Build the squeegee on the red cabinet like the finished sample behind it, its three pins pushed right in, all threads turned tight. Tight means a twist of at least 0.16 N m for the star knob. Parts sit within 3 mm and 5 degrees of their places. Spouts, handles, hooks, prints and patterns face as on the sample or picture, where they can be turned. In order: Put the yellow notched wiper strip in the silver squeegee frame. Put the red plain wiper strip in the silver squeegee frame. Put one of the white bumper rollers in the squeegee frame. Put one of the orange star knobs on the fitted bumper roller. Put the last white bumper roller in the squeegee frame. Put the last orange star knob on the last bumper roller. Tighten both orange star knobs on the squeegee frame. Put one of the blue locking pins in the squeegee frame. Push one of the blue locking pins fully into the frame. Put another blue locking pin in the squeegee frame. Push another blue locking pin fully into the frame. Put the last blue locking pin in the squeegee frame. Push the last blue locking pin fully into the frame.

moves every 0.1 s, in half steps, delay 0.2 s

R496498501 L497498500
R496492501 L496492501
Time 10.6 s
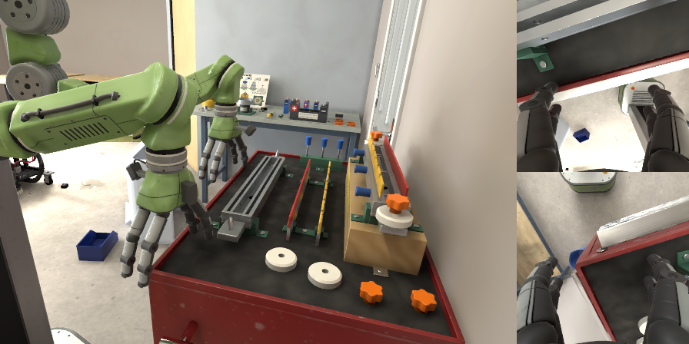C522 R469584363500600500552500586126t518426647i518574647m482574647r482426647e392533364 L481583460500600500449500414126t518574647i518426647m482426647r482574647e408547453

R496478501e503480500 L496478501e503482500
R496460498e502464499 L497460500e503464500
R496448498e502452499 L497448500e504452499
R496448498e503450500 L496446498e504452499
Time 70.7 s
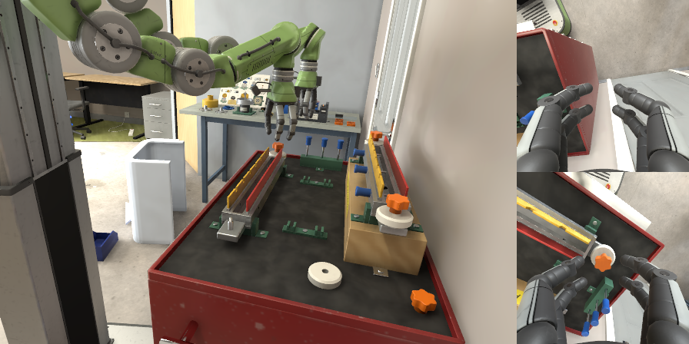C522 R518561482500600500465500594053t519465646i518534646m482534646r482466646e461517432 L543558537500600499542500591030t519523646i518477646m482477646r482523647e472509509

R498486497500482500500
R497492495500490500500
R498494497500494500500
hold
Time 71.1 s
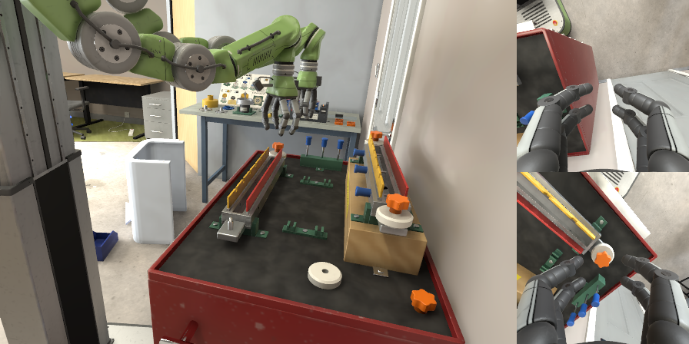C522 R518558483500600500447500585055t519464646i518536646m482536646r482464646e462515432 L543558537500600499542500591030t519523646i518477646m482477646r482523647e472509509

hold
hold
B500495500
B501482499
B503466498
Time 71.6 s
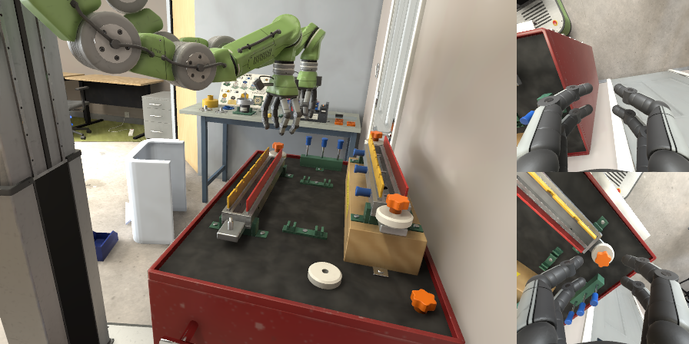C522 R518557482500600500445500583055t519464646i518536646m482536646r482464646e462514432 L543558537500600499542500591030t519523646i518477646m482477646r482523647e472509508

B504452497
L499490478503500500500 B504443496
B504440495
B503444495
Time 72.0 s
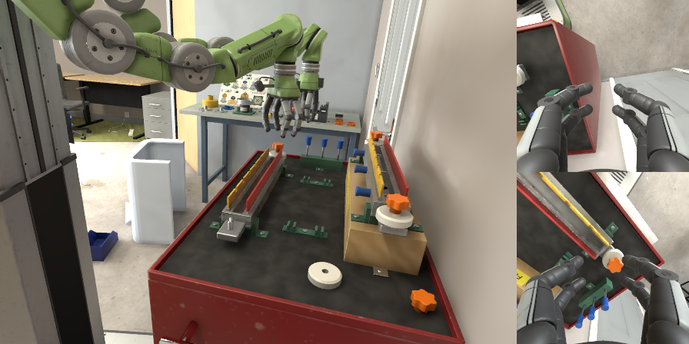C522 R519558472500600499445501584055t519464646i518536646m482536646r482464646e462515420 L544559527500600499542501591030t519523646i518477646m482477646r482523647e473509496

B503454497
L494504519 B502468498
B501485499
hold
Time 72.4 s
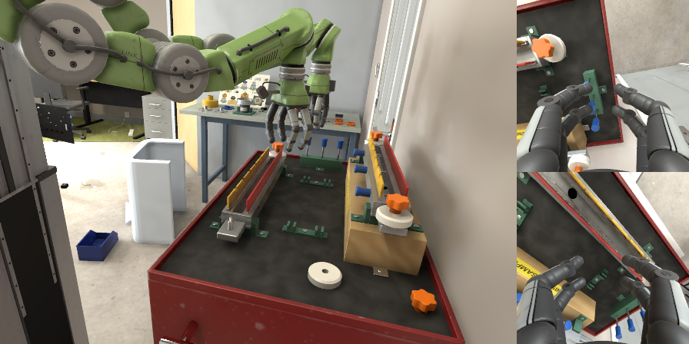C522 R521557443500600501446499584055t519464646i518536646m482536646r482464646e463514396 L546557497500600500544500590030t519523646i518477646m482477646r482523647e475509472

hold
hold
hold
hold
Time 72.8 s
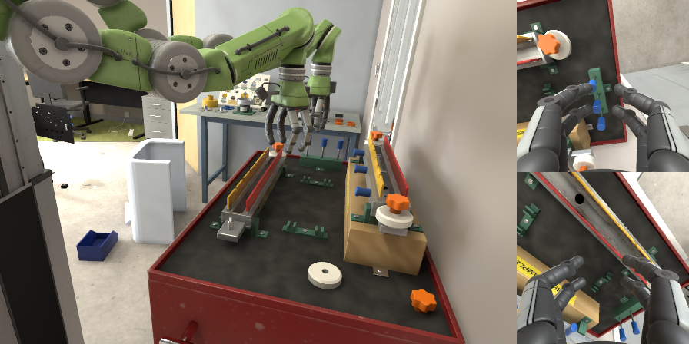C522 R520557442500600500446500584055t519464646i518536646m482536646r482464646e463514393 L546558497500600499544501590030t519523646i518477646m482477646r482523647e475509469

hold
hold
hold
L496500505
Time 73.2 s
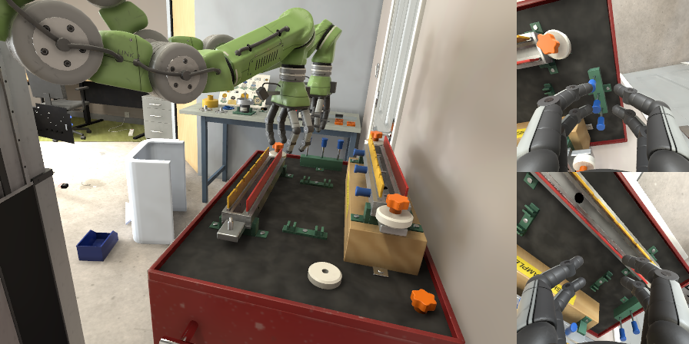C522 R521557441500600500447500585055t519464646i518536646m482536646r482464646e463514392 L546558495500600500544500590030t519523646i518477646m482477646r482523647e475509468

hold
R497498492
R497498478500498500500
R496500461500492500500
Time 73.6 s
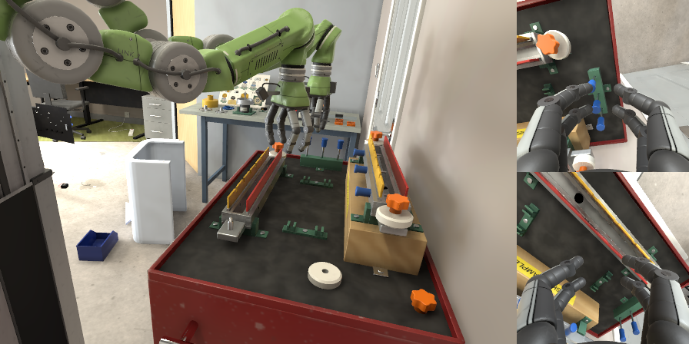C522 R520558442500600500446500584055t519464646i518536646m482536646r482464646e463514392 L546558496500600499544501590030t519523646i518477646m482477646r482523647e475509469

R495504442500488500500
R496506422500484500500
R496506405500480500500
R496506395500476500500
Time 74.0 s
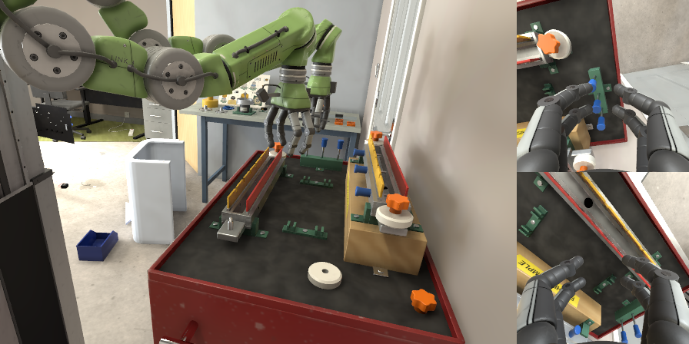C522 R520558435500600500443500582055t519464646i518536646m482536646r482464646e462517388 L546558496500600500544500590030t519523646i518477646m482477646r482523647e475509468

R494506391498476501500
R494506389498476501500
R494508389498476501500
R495508390498476501500
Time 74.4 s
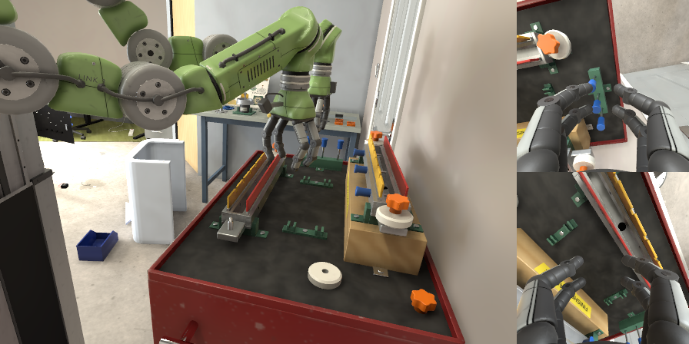C522 R520559415501600501431500572055t519464646i518536646m482536646r482464646e457523376 L546558496500600499544501590030t519523646i518477646m482477646r482523647e475509469

R496508392498476501500
R495508390498476501500
R495508390498476501500
R498508394498478501500
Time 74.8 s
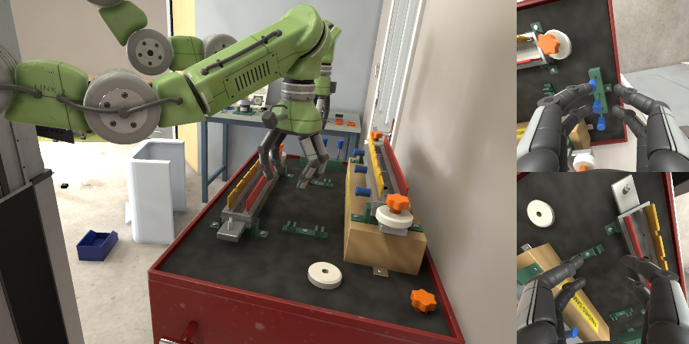C522 R520561393500600501419500559055t519464646i518536646m482536646r482464646e452524364 L546558496500600499544500590030t519523646i518477646m482477646r482523647e475509469

R503512397497478500500
R513522407497476500500
R528536426500476500500
R543546443500478500500
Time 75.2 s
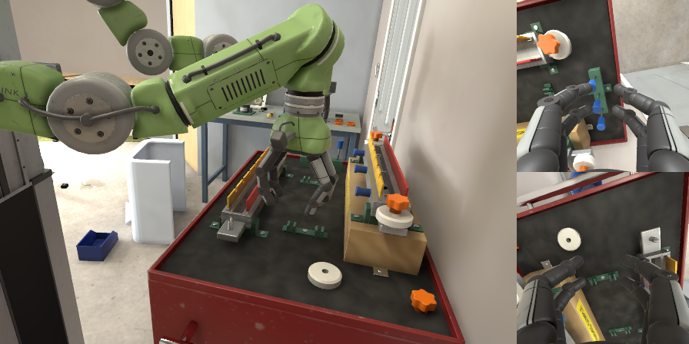C522 R520563371500600500411500545055t519464646i518536646m482536646r482464646e448525355 L546558496500600499544500590030t519523646i518477646m482477646r482523647e475509469

R550550460499480498500
R547546473499484498500
R534534486499488498500
R519520492
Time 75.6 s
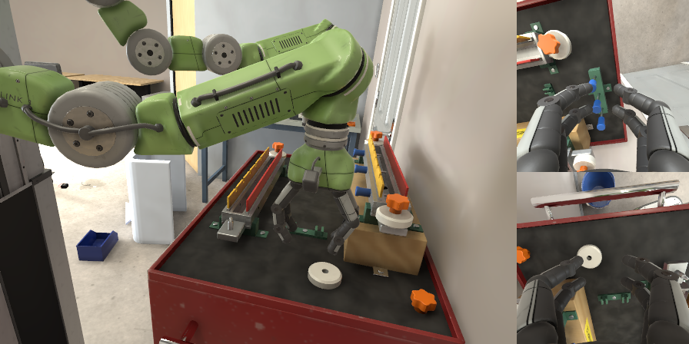C522 R527572359499600500405499530055t519464646i518536646m482536646r482464646e453528351 L546558496500600500544500590030t519523646i518477646m482477646r482523647e475509469

hold
hold
hold
hold
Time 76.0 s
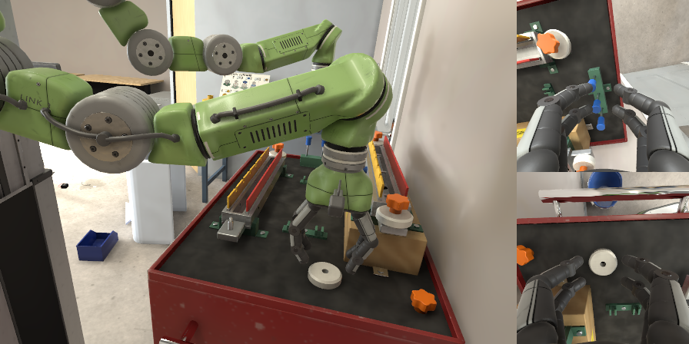C522 R533577357499600500403500525055t519464646i518536646m482536646r482464646e457529351 L546558496500600500544500590030t519523646i518477646m482477646r482523647e475509469

R500500500500498500500
hold
R499498498
hold
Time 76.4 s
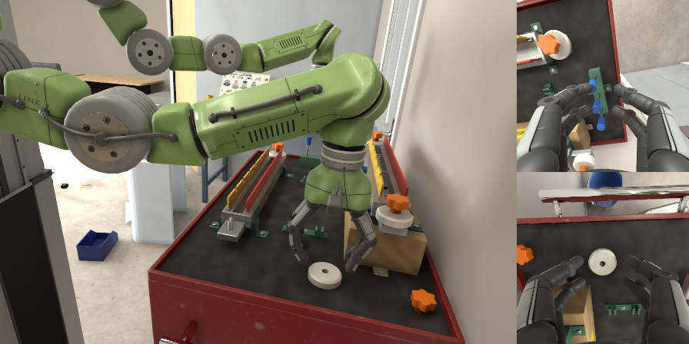C522 R533577357500600500403500524055t519464646i518536646m482536646r482464646e457529351 L546558496500600499544500590030t519523646i518477646m482477646r482523647e475509469

hold
hold
hold
R498500497
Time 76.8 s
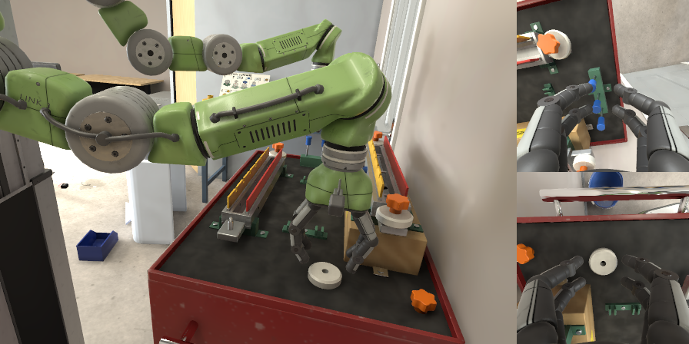C522 R533577357500600500403500524055t519464646i518536646m482536646r482464646e457529351 L546558496500600499544500590030t519523646i518477646m482477646r482523647e475509469

hold
hold
hold
R496508498
R497518500
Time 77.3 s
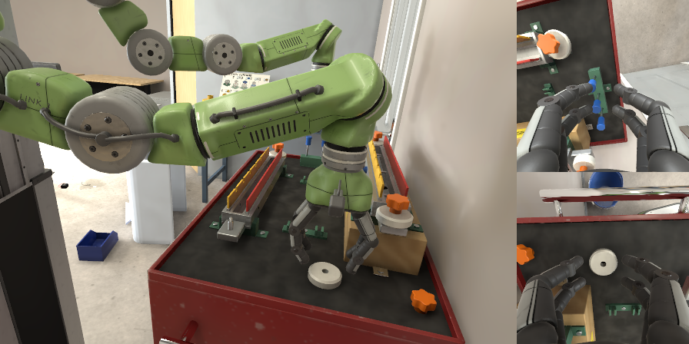C522 R533577357500600500403500524055t519464646i518536646m482536646r482464646e457529351 L546558496500600499544500590030t519523646i518477646m482477646r482523647e475509469

R497528500
R497532500502502499500
R497528500
R496520498t500503500i500497500m500498500r500502500
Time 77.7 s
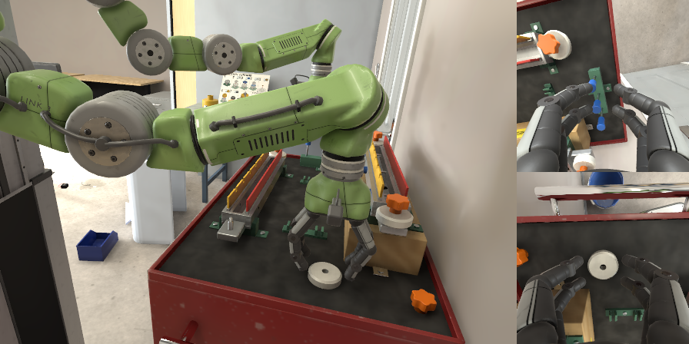C522 R533581357500600500403500524055t519464646i518536646m482536646r482464646e457530351 L546558496500600499544500590030t519523646i518477646m482477646r482523647e475509469

R496510498t500508500i500492500m500492500r500508500
Rt500512500i500488500m500488500r500512500
R499500498t500512500i500488500m500488500r500512500
R499502498t500504499i500495499m500495499r500505499
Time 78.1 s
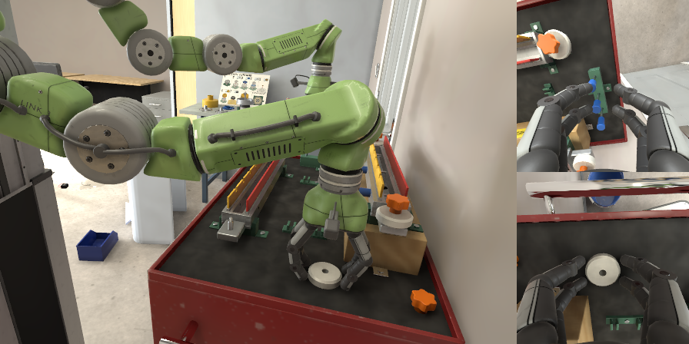C522 R533585357500600500403500525046t519469647i518532646m482532646r482468646e456532350 L546558496500600499544500590030t519523646i518477646m482477646r482523647e475509469

Rt500514495i500478493m500479493r500522493
R496502498t500526488i500462481m500462482r500538482
Rt500531485i500455475m500456476r500545475
Ri500456476m500457477r500544476
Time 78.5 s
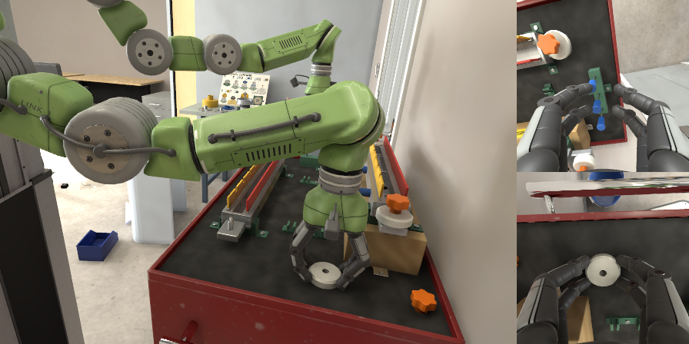C522 R533586357500600500403500525035t519475646i518526646m482526646r482473646e456532350 L546558496500600499544500590030t519523646i518477646m482477646r482523647e475509469

Rt499529486i500457477
R497490500
R494480499
R488462504
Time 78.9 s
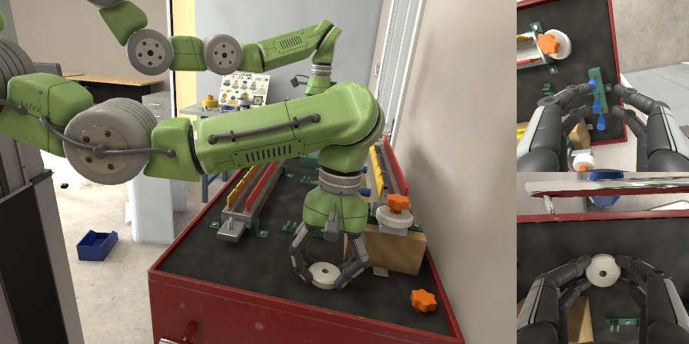C522 R533585357500600500403500525032t520477645i518525645m482525645r482474646e456532350 L546558496500600500544500590030t519523646i518477646m482477646r482523647e475509469

R479446508
R464434516
R452436522
R443448526
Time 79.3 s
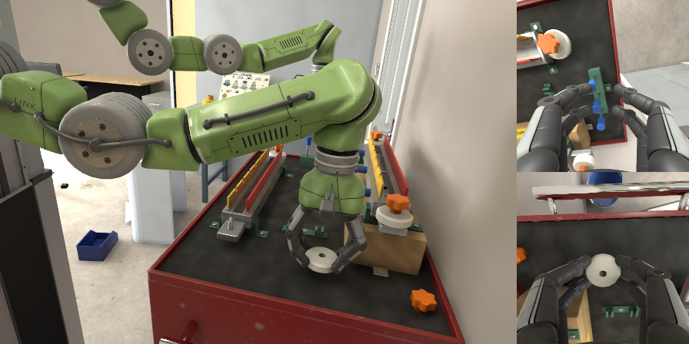C522 R529576359501600500403501525032t520477645i518525645m482525645r482474646e453530351 L546558496500600499544500590030t519523646i518477646m482477646r482523647e475509469

R438464530
R436480531
R436492531
R436498531
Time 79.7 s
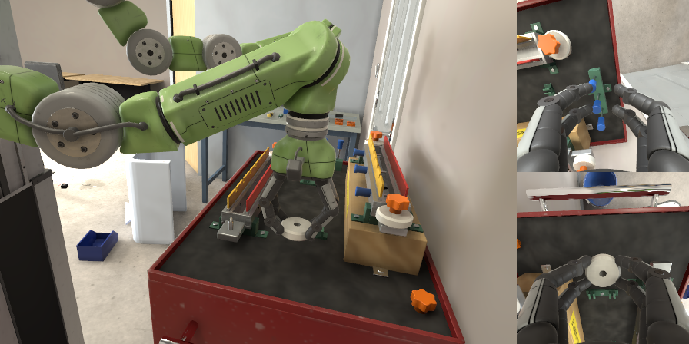C522 R519568364501600500403501525032t520477645i518525645m482525645r482474646e446528352 L546558496500600499544500590030t519523646i518477646m482477646r482523647e475509469

R436498531
R436496531
R435496529
R439498529
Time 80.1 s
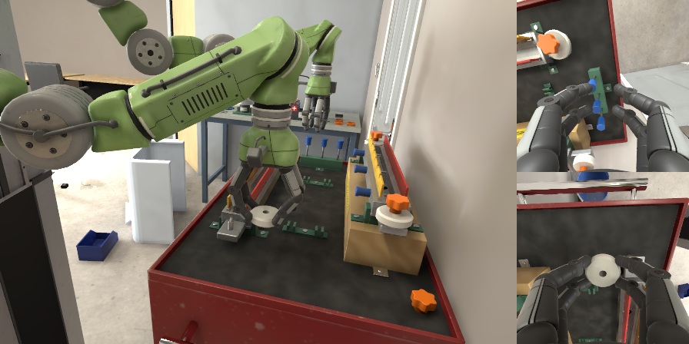C522 R504567372501600500403501525032t520477645i518525645m482525645r482474646e433530353 L546558496500600499544500590030t519523646i518477646m482477646r482523647e475509469

R446500524
R460502519
R471508511
R483512504
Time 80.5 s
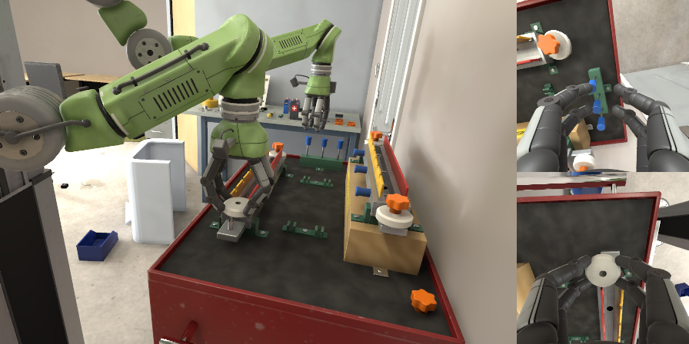C522 R494567377501600500403501525032t520477645i518525645m482525645r482474646e425531352 L546558496500600499544500590030t519523646i518477646m482477646r482523647e475509469

R493512500
R497508500
Re499478498
R497502500
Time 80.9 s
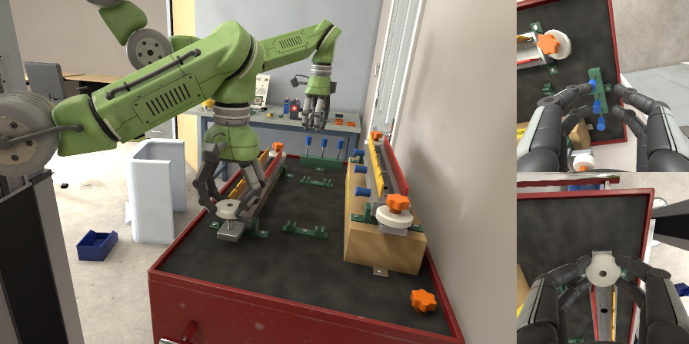C522 R492569378500600500403500525032t520477645i518525645m482525645r482474646e424532352 L546558496500600499544500590030t519523646i518477646m482477646r482523647e475509469

Re499474498
Re499474498
Re499474498
Re499474498
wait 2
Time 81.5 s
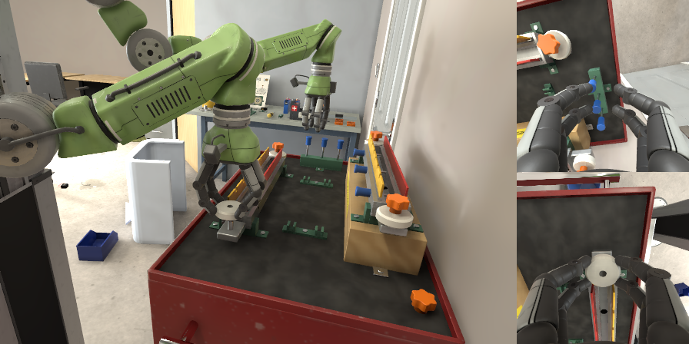C522 R492570378500600500403500525032t520477645i518525645m482525645r482474646e424533352 L546558496500600499544500590030t519523646i518477646m482477646r482523647e475509469

R499500498
R500502500502500499500
R500504500t498528487i501457477m501458477r501544476
R499506498i501457477m501458477r501544476
R499508498i501457477m501458477r501544476
R499510498i501457477m501458477r501544476
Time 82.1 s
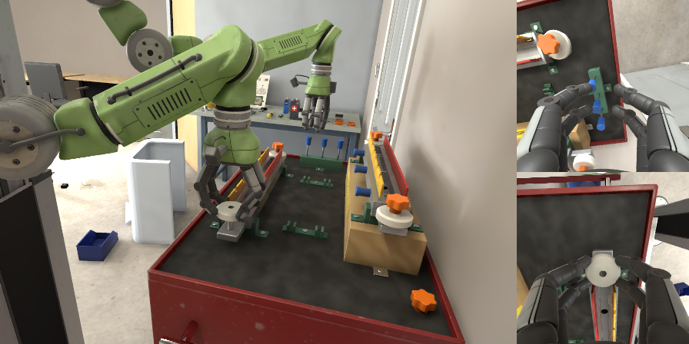C522 R492570379501600501403500525032t519477645i518525645m482525645r482474646e424533352 L546558496500600499544500590030t519523646i518477646m482477646r482523647e475509469

R498510501i501457477m501458477r501544476
R498508501i501457477m501458477r501544476
R498508501i501457477m501458477r501544476
R498510501i501457477m501458477r501544476
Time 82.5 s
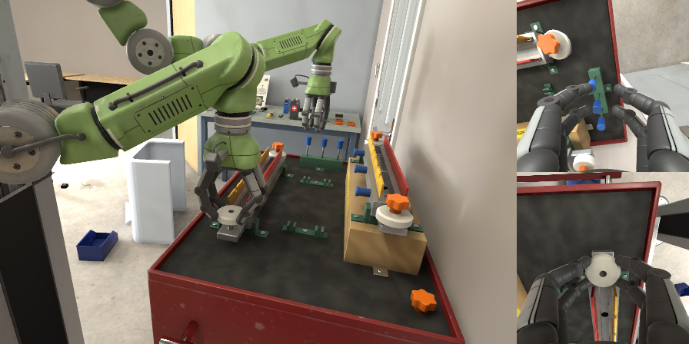C522 R493573379501600501403500525032t519477645i518525645m482525645r482474646e424535352 L546558496500600500544500590030t519523646i518477646m482477646r482523647e475509469

R498512501i501457477m501458477r501544476
R498498501i501457477m501458477r501543476
Ri501457477m501458477r501543476
R500500500i501457477m501458477r501544476
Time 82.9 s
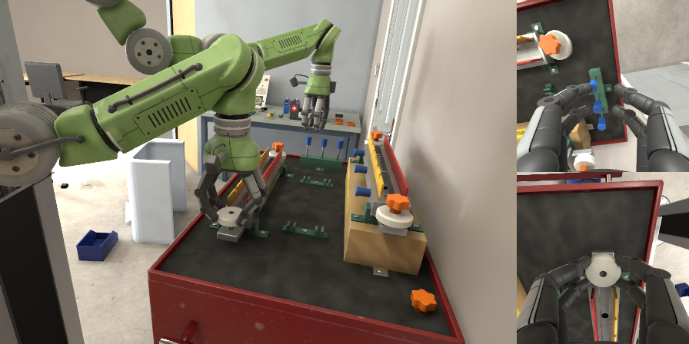C522 R492573379501600501403501525032t519477645i518525645m482525645r482474645e424536352 L546558496500600500544500590030t519523646i518477646m482477646r482523647e475509469

Ri501457477m501458477r501543476
Ri501457477m501458477r501543476
Ri501457477m501458477r501543476
R498498501i501457477m501458477r501543476
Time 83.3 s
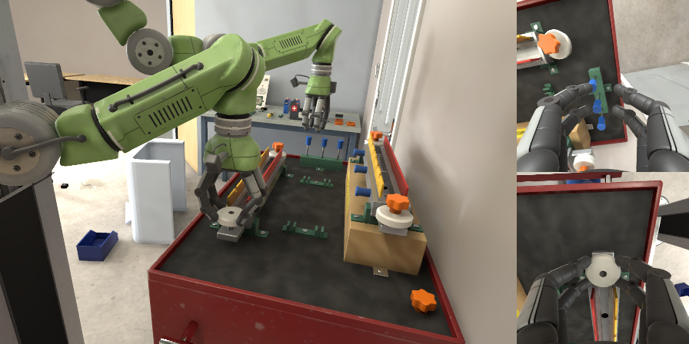C522 R492573379500600501403500525032t519477645i518525645m482525645r482474645e424535352 L546558496500600500544500590030t519523646i518477646m482477646r482523647e475509469

R498496501i501457477m501458477r501543476
R500496503503500500500i501457477m501458477r501543476
R501498504i501457477m501458477r501543476e501494502
R499500506i501457477m501457477r501543476e500492500 Le502498499
R500502507i501457477m501458477r501543476e500494500 Le503502500
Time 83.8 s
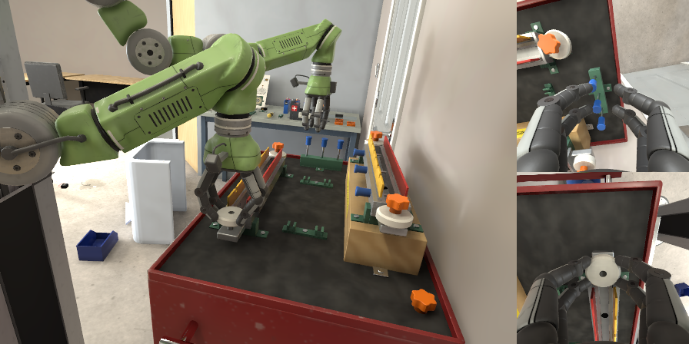C522 R493573379500600501403500525032t519477645i518525645m482525645r482474645e424535352 L546558496500600500544500590030t519523646i518477646m482477646r482523647e475509469

R500506507i501457477m501457477r501543476e500498500 Le503506500
R498500501500500500500i501457477m501457477r501543476e503498500
Ri501457477m501457477r501543476e502502499
Ri501457477m501458477r501543476
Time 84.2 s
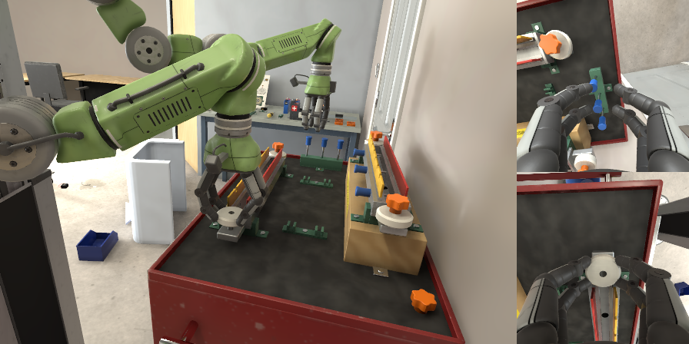C522 R493573379500600501403500525032t519477645i518525645m482525645r482475645e424534352 L546557495500600500544500590030t519523646i518477646m482477646r482523647e475509469

Ri501457477m501457477r501543476
Ri501457477m501458477r501543476
Ri501457477m501458477r501543476
Ri501457477m501458477r501543476
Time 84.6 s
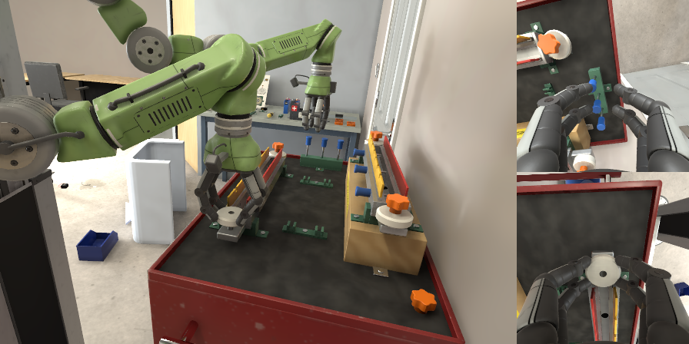C522 R492573379500600501403500525032t519477645i518525645m482525645r482474645e424534352 L546558496500600500544500590030t519523646i518477646m482477646r482523647e475509469

R500498503i501457477m501457477r501543476
R500496503i501457477m501457477r501543476
R501496504i501457477m501458477r501543476
R501498504i501457477m501458477r501543476e501496502
R500500507i501457477m501457477r501543476e501496502
R500504507i501457477m501457477r501543476e502500503
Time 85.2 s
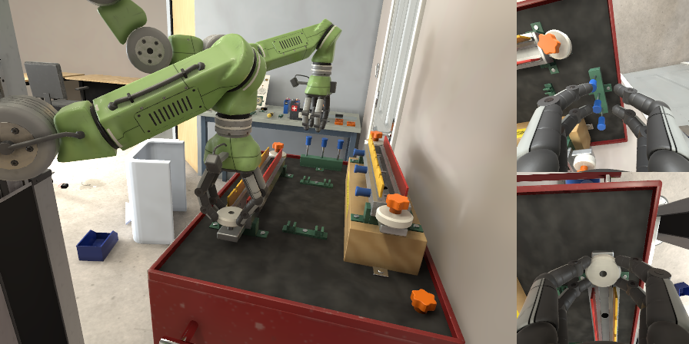C522 R493573379500600501403500525032t519477645i518525645m482525645r482475645e424534352 L546558495500600500544500590030t519523646i518477646m482477646r482523647e475509469

R500508507i501457477m501457477r501543476e501504502
R498498501500500500500i501457477m501457477r501543476e503500500
Ri501457477m501458477r501543476
R501500502i501457477m501458477r501543476
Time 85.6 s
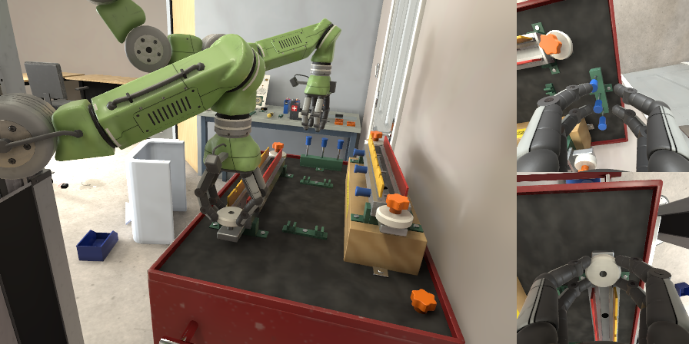C522 R492573379500600501403500525032t519477645i518525645m482525645r482475645e424533352 L546557495500600500544500590030t519523646i518477646m482477646r482523647e475509469

Ri501457477m501457477r501543476
Ri501457477m501457477r501543476
Ri501457477m501457477r501543476
R500498503i501457477m501457477r501543476
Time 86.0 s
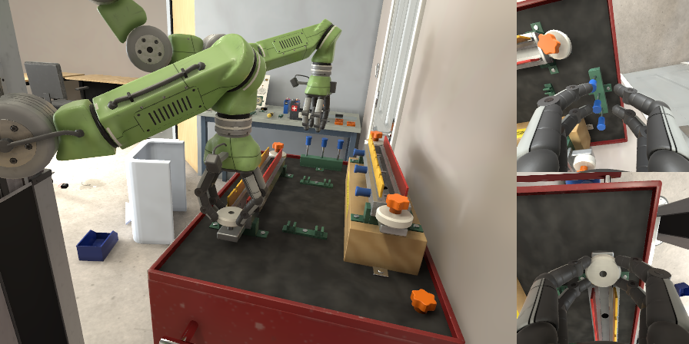C522 R492573379500600501403500525032t519477645i518525645m482525645r482475645e424533352 L546558496500600500544500590030t519523646i518477646m482477646r482523647e475509469

R500494503502500499500i501457477m501457477r501543476
Ri501457477m501457477r501543476
R501496504t499528488i501457477m501457477r501543476
R499498506i501457477m501457477r501543476
R500500507i501457477m501457477r501543476
R500504507i501457477m501457477r501543476
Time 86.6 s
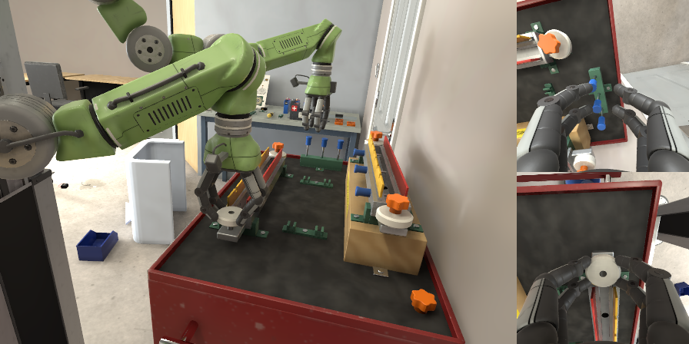C522 R493573379500600501403500525032t519477645i518525645m482525645r482475645e423533352 L546558495500600500544500590030t519523646i518477646m482477646r482523647e475509469

R498500501500500500500i501457477m501457477r501543476
Ri501457477m501457477r501543476
Ri501457477m501458477r501543476
Ri501457477m501457477r501543476
